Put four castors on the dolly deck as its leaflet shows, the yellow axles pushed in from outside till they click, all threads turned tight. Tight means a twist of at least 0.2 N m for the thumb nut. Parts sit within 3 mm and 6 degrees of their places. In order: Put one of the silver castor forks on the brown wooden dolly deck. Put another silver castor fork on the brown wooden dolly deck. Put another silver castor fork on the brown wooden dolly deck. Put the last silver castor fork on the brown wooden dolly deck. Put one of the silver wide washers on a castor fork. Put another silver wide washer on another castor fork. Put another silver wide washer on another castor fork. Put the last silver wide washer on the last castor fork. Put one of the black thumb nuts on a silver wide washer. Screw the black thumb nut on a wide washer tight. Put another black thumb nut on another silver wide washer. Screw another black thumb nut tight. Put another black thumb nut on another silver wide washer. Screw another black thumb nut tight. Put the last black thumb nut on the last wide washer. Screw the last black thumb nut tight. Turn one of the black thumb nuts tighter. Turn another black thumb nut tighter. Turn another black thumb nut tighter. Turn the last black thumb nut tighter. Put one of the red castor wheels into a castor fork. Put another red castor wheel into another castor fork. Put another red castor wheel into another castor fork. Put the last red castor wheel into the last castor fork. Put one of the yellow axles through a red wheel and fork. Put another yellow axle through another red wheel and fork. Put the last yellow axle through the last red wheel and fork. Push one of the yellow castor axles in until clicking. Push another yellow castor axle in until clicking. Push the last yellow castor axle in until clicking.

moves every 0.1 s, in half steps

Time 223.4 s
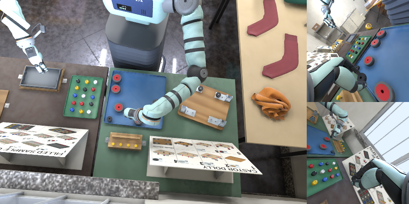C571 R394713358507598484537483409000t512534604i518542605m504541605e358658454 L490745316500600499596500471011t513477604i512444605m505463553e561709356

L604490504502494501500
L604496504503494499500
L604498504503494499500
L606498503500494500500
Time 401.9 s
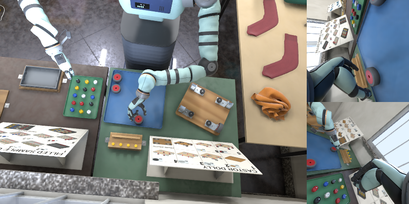C571 R423714353507599485546483413000t509536602i519538604m503542606e377660444 L496754318527576442590500543040t513496604i513425606m505463562e577716370

hold
hold
hold
L502508501
L502522501
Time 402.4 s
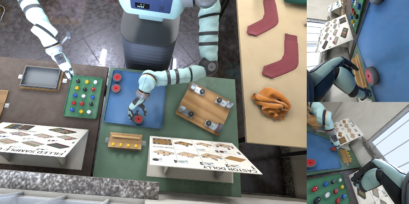C571 R423714353507599485546483413000t509536602i519538604m503542606e377660444 L496755317527576442590500543040t513496604i513425606m505463562e577716370

L502526501
L502524501
L502518501
L502512501
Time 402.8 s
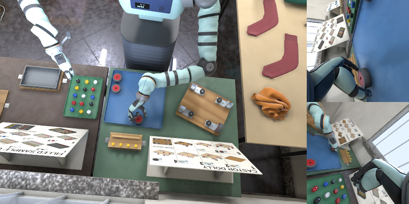C571 R423714353507599485546483413000t509536602i519538604m503542606e377660444 L496761317528576442590500543040t513496604i513425606m505463562e576719372

L501506503
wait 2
Lt500497500i500501500
Lt500495500i500504500
Lt500495500
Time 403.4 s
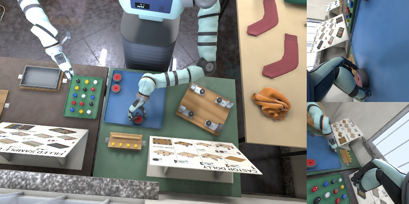C571 R423714353507599485546483413000t509536602i519538604m503542606e377660444 L496762317527576442590500543037t513494604i513427606m505463562e576719372

Lt500496500i500504500
Lt500496500i500504500
Li500504500
Lt500497500
Lt500492499i500508499m500500498
Lt501487499i501513499m500500497
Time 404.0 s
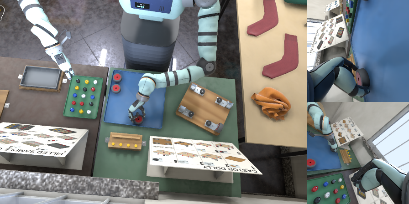C571 R423714353507599485546483413000t509536602i519538604m503542606e377660444 L496762317527576442590500543029t513489604i512432605m505463561e576719372

hold
Lt501485498i502515498m500500497
hold
Lm500500497
Li501514498
hold
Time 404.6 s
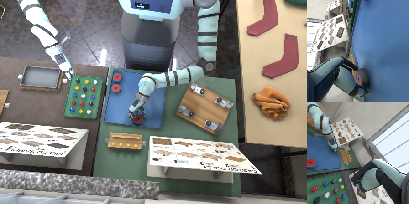C571 R423714353507599485546483413000t509536602i519538604m503542606e377660444 L496762317527576442590500543029t513489604i513432606m505463556e576719372

L504492501t501487498i501513498m500500498
L505476504m500500498
L509456506502500501500m500500498
L518446509509496504500i500512499m500499498e520476486
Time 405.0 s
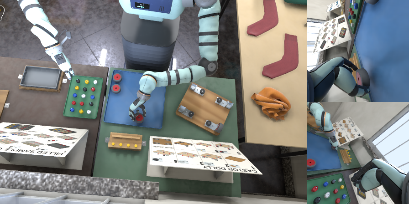C571 R423714353507599485546483413000t509536602i519538604m503542606e377660444 L497756318527578443590500543029t513489604i513433605m505463554e577718371

L528442515518492509500t500488499e529474488
L543436521528486515500i500511499e542474493
L556432528537482521500e553472495
L568438535542482525500e569472505
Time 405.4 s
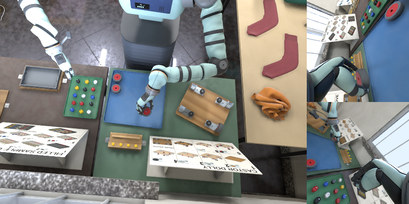C571 R423714353507599485546483413000t509536602i519538604m503542606e377660444 L507743324521591465585501552029t513489604i512432606m505462553e587712370

L579448540543482528500e581472517
L586464544542480529500
L591482548541480531500
L594492550541480533500
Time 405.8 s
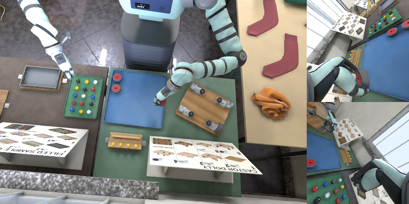C571 R423714353507599485546483413000t509536602i519538604m503542606e377660444 L525737334501600497577501564029t512489605i512432606m505462553e607707377

L594496550541480533500
L594500550540480535500
L596502551537480538500e584482598
L596500551536480540500e574484606
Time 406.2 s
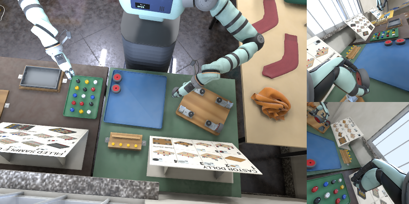C571 R424714353507599485546483413000t509536602i519538604m503542606e377660444 L545737346473593523566501575029t512489604i512432606m505462553e628703396

L594502552534480539500
L592506551532480538500
L587512547528482539500
L573520539523484535500
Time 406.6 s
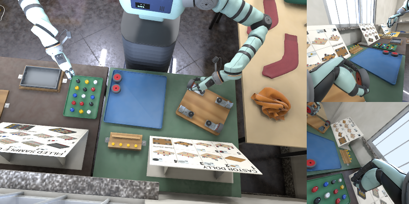C571 R424714353507599485546483413000t509536602i519538604m503542606e377660444 L564739357444574536554501584029t512489604i512432606m505462553e640700420

L558530533519486529500
L540532524512492518500
L524528516506498507500
L512516507
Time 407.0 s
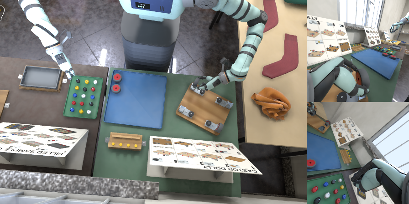C571 R424714353507599485546483413000t509536602i519538604m503542606e377661444 L571745361434565538550500586029t512489604i512432606m505462553e640705430

hold
hold
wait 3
L497496503
hold
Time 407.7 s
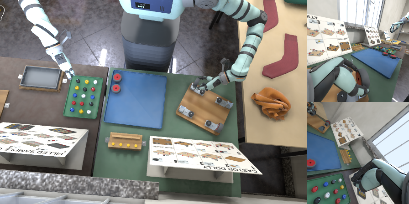C571 R424714353507599485546484413000t509536602i519538604m503542606e377661444 L571745361434565538550500586029t512489604i512432606m505462553e640705431

hold
hold
L502498501501498503500
L500498500502496505500
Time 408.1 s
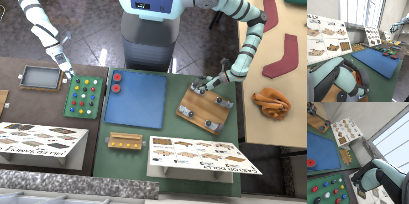C571 R424714353507599485546483413000t509536602i519538604m503542606e377661444 L571745361433564538549500587029t512489604i512432606m505462553e640706431

L497502501502498505500
L499506502
L499508502
L499508502
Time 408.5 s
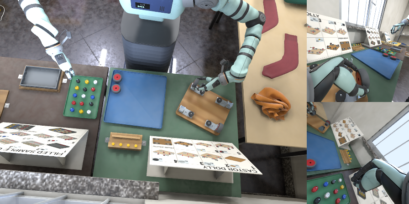C571 R424714353507599485546484413000t509536602i519538604m503542606e377661444 L570747361432562538549500587029t512489604i512432606m505462553e639707431

L501508503
L501508503
L499508502
L499508502
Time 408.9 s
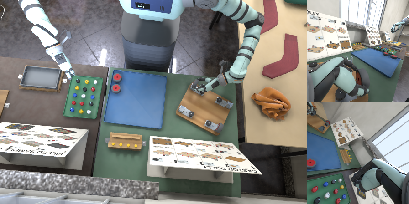C571 R424714353507599485546483413000t509536602i519538604m503542606e377661444 L570750361432562538549500587029t512489604i512432606m505462553e638709431

L499508502
L499508502
L502508501
L501508503
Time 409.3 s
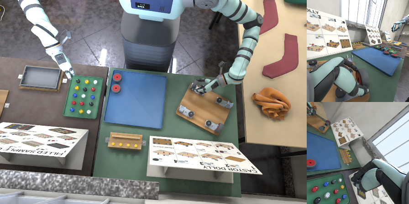C571 R424714353507599485546483413000t509536602i519538604m503542606e377661444 L571752361432562538549500587029t512489604i512432606m505462553e637711431

L499508502
L499508502
L501508503
L501508503
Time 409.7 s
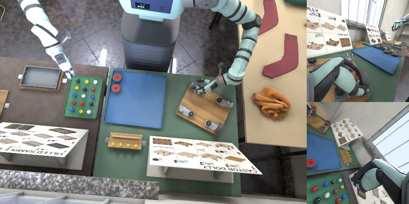C571 R424714353507599485546483413000t509536602i519538604m503542606e377661444 L570755361432562538549500587029t512489604i512432606m505462553e636712431

L499506502
L499502502
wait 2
Lt500494500i501506500
Lt500499500i500501500
Lt500501500i500499500
Lt500501500i500499500
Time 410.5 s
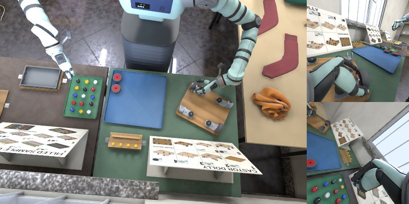C571 R424714353507599485546483413000t509536602i519538604m503542606e377661444 L570755361432562538549500587032t512491605i512430606m505462553e636713431

Lt500502500i500498500
Lt500503500i500497500
Lt500506500i500494500m500501503
Lt500505500i500496500m500501506
Lm500501506
Lm500500505
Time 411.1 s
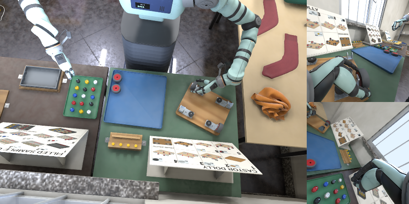C571 R424714353507599485546483413000t509536602i519538604m503542606e377661444 L570755361432562538549500587039t512496605i512425606m505463558e636713431

Lm500500504
hold
L500486500
L500462500m500500501
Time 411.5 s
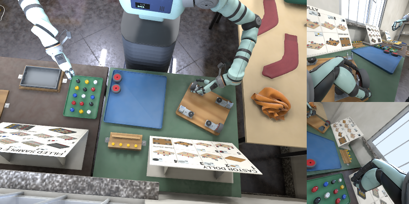C571 R424714353507599485546484413000t509536602i519538604m503542606e377661444 L570754361432562538549500587040t512497605i512425606m505464562e636712431

L490446503497500497500
L473444502494502489500
L451454500490506481500t500499500
L421474499483508472500
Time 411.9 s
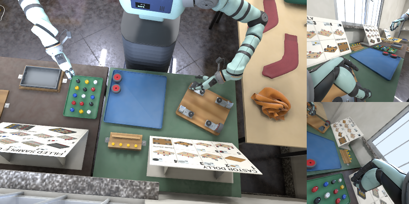C571 R424714353507599485546483413000t509536602i519538604m503542606e377661444 L565744361438569537551500586040t512497605i512425606m505464562e640704427

L401488500479510466500e492478422
L394490501476510463500e474506413
L392492503474510462500e456536405
L392492501473510464500e432556398
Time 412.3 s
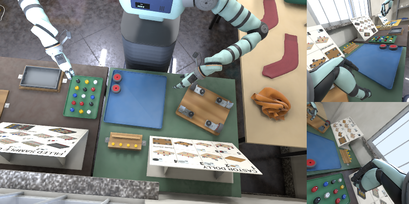C571 R423714353507599485546484413000t509536602i519538604m503542606e377661444 L542744361463589527558499582039t512496605i512425606m505464562e634704408

L392492501473508464500
L392492501471508465500
L392494501471510465500
L392494501471510465500
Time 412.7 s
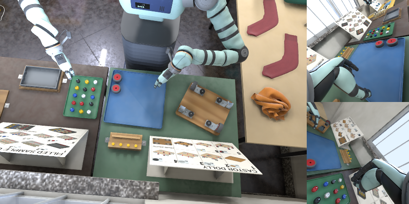C571 R423714353507599485546484413000t509536602i519538604m503542606e377661444 L519743360490599508563500578039t512496605i512425606m505464562e611715385

L393496503471510465500
L393496503468510466500e345510439
L393496503468510466500
L395498504468510466500
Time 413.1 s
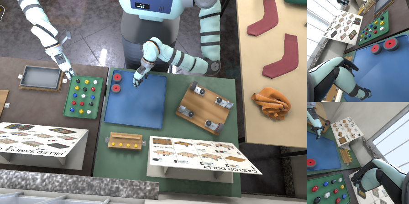C571 R423714353507599485546484413000t509536602i519538604m503542606e377660444 L496743360517597484569500573039t512496605i512425606m505464562e576717370

L399504505469512469500
L402512504469512470500
L412522504470510473500
L430536503473508476500
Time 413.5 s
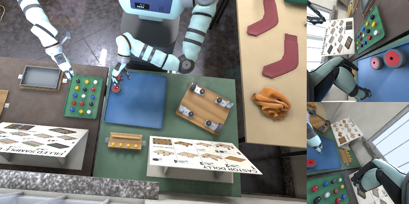C571 R423714353507599485546484413000t509536602i519538604m503542606e377660444 L474746360536584460574500567039t512496605i512425606m505464562e547714372

L450542502481506484500e435486518
L470538501490504492500
L486526499
L497512501
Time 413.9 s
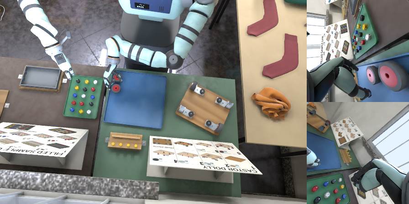C571 R423714353507599485546483413000t509536602i519538604m503542606e377661444 L465753359542576450576500565039t512496605i512425606m505464562e536712375

hold
L504498501
hold
hold
hold
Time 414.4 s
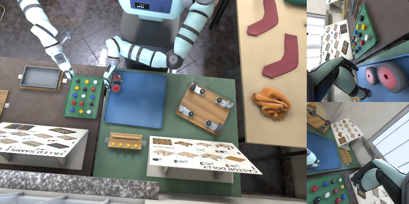C571 R423714353507599485546483413000t509536602i519538604m503542606e377660444 L465754359542576451576500565039t512496605i512425606m505464562e536713375

L504498501
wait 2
L502510501
L503524499
L503526499e493490497
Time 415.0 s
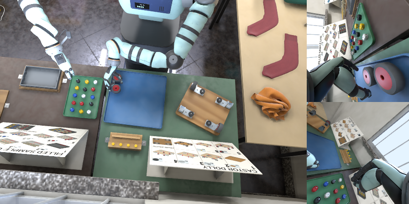C571 R423714353507599485546483413000t509536602i519538604m503542606e377661444 L465757359542576451576500565039t512496605i512425606m505464562e537713376

L502524501e490478494
L502518501e491486496
L501512503
hold
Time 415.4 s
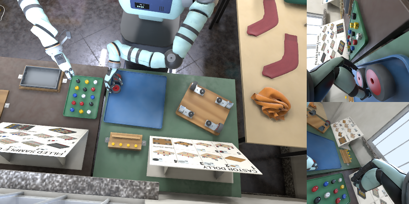C571 R423714353507599485546483413000t509536602i519538604m503542606e377661444 L465762359542576451576500565039t512496605i512425606m505464562e535711375

hold
Lt500499500i500501500
Lt500496500i500506500
Li500508500
Li500503500
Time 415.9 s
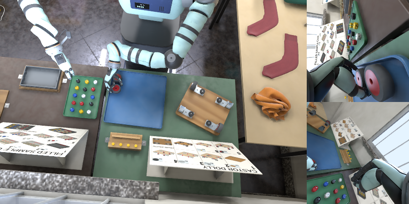C571 R423714353507599485546483413000t509536602i519538604m503542606e377660444 L465762359542577451576500565034t513493605i512430606m505464562e535711375

Lt500497500i500503500
Lt500497500i500502500
Lt500497500
hold
Lt501493499i501508499m500500498
Lt501487499i502513498m500500497
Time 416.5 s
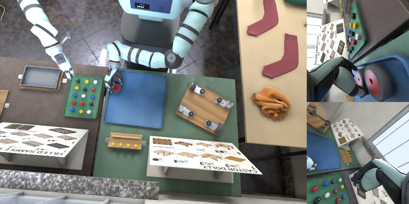C571 R423714353507599485546483413000t509536602i519538604m503542606e377660444 L465762359542577451576500565030t513491604i513432605m505463561e535711375

hold
Lt501485498i501515498m500500497
Li501514498m500500497
hold
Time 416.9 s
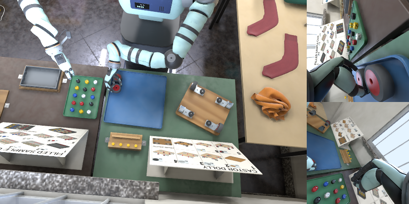C571 R423714353507599485546483413000t509536602i519538604m503542606e377660444 L465762359542577451576500565029t513490604i513433605m505463557e535711375

Lm500500497
L504494501t501487499i501512499
L506476500t501488499m500500498
L512456498502500501500i500511499m500500498
L522442494508498507500t500489499
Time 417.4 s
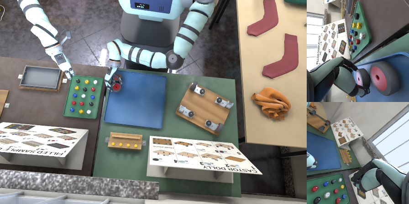C571 R423714353507599485546483413000t509536602i519538604m503542606e377660444 L466757359541577451576500565030t513490604i513433606m505463555e537710374

L537436489518494515500m500499498
L554432483525492523500e577480462
L572430477531490530500t500490499i501510499
L584438471534488533500
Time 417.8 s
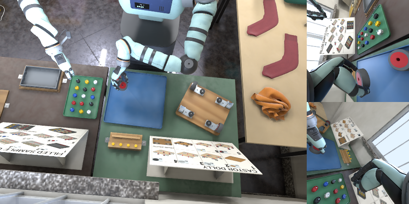C571 R423714353507599485546483413000t509536602i519538604m503542606e377660444 L477744355529591469573500568030t513490604i512433605m505462553e554706366

L595452466534488535500
L601472467534490535500
L606488466536490535500
L608496465533488537500
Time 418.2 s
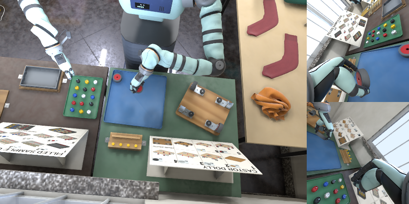C571 R423714353507599485546483413000t509536602i519538604m503542606e377660444 L498737348504600496567500574030t512490604i512433606m505462553e585707367

L608498465533488537500
L606500464532490538500
L606500464530490540500
L608500465530490540500
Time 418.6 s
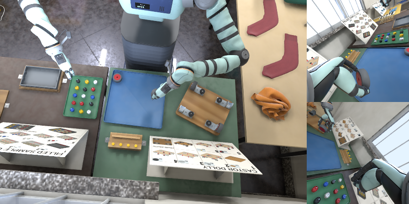C571 R423714353507599485546483413000t509536602i519538604m503542606e377660444 L520737341475595519561500579030t512490604i512433606m505462553e613706381

L606502466530488540500
L604504466527488541500e549508562
L601508467525490540500e530522555
L587520474523490535500t501491499
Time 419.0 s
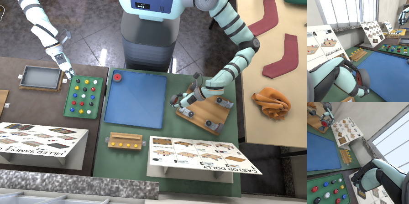C571 R424714353507599485546483413000t509536602i519538604m503542606e377660444 L542738333446577535554500584030t512490604i512433606m505462553e625707394

L567532481519492529500
L546534488512496518500i501509499
L526528493t501490499i501510499
L512516498501500503500t501489499
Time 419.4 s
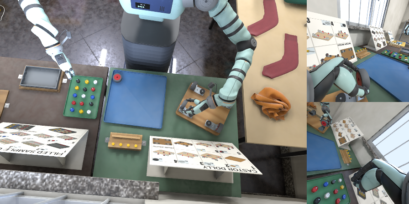C571 R424714353507599485546483413000t509536602i519538604m503542606e377660444 L553745330435565539551500586030t512490604i512433605m505462553e625713399

hold
hold
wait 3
L499496502
hold
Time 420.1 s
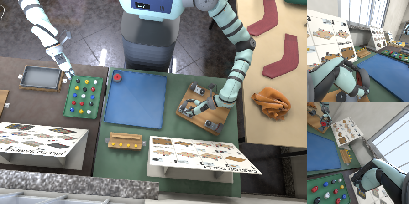C571 R424714353507599485546483413000t509536602i519538604m503542606e377660444 L553745330434564539551500586030t512490604i512433605m505462553e624714399

L499496502
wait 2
L499498502500498500500
L500498500501494503500
L502500501
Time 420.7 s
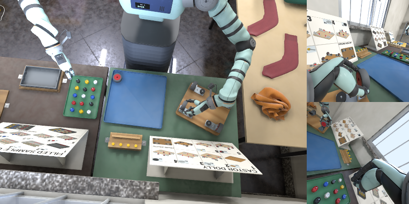C571 R424714353507599485546483413000t509536602i519538604m503542606e377660444 L553745329433563538549500587030t512490604i512433605m505462553e624714399

L501504503
L499508502
L499510502
L501508503
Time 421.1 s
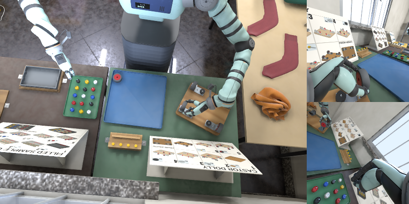C571 R424714353507599485546483413000t509536602i519538604m503542606e377660444 L553747329432563538549500587030t512490604i512433605m505462553e624715400

L501508503
L499508502
L499508502
L501508503
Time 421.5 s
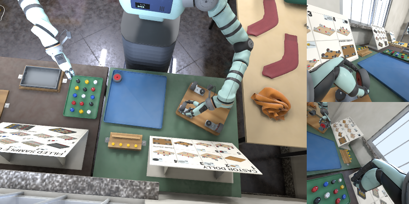C571 R424714353507599485546483413000t509536602i519538604m503542606e377660444 L553750329432563538549500587030t512490604i512433605m505462553e623716400

L501508503
L499508502
L499508502
L501506503
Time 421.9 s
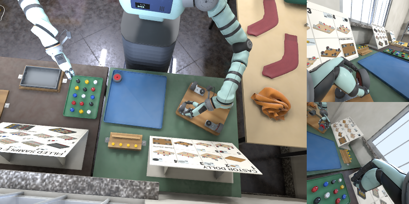C571 R424714353507599485546483413000t509536602i519538604m503542606e377660444 L553753329432563538549500587030t512490604i512433605m505462553e622718400

L501506503
L500508500
L500508500
L501508503
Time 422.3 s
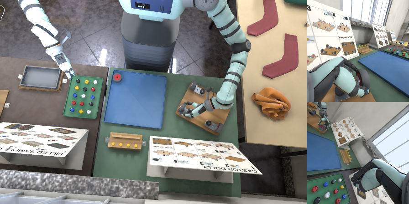C571 R424714353507599485546483413000t509536602i519538604m503542606e377660444 L553755329432563538549500587030t512490604i512433605m505462553e621719400

hold
hold
L499498502t501492499i501508499
Lt500497500i500503500
Lt500501500i500499500
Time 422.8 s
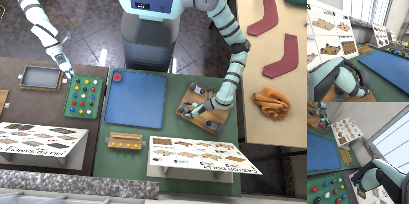C571 R424714353507599485546483413000t509536602i519538604m503542606e377660444 L553756329432563538549500587031t513491604i512432606m505462553e621719400

Lt500501500i500499500
Lt500502500i500498500
Lt500502500i500498500
Lt500506500i500494500m500500501
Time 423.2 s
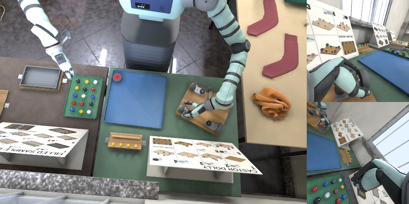C571 R424714353507599485546483413000t509536602i519538604m503542606e377660444 L553756329432563538549500587035t513493604i512430606m505462553e621719400

Lt500504500m500501505
Lt500502500m500500505
Lm500500505
Rm500498499 Lm500500505
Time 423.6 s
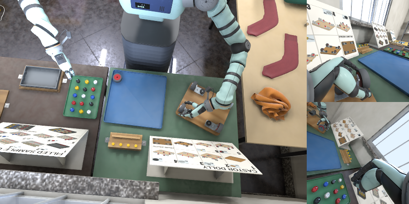C571 R424714353507599485546483413000t509536602i519538604m503542606e377660444 L553756329432563538549500587040t513496604i512425606m505463558e621719400

hold
L501494503m500500503
L501478503
L499462502m500500501
